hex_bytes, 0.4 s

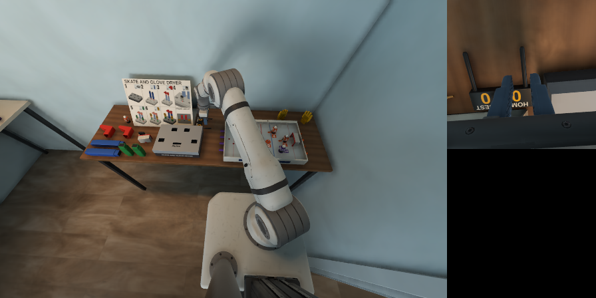R -114 728 673, 0 100 0, -6 0 -100, 21. Base. Head 3 58. Camera 1584, 0 85 53, 100 0 0

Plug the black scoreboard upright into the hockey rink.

83880E9DA800800800CFC800800800800800
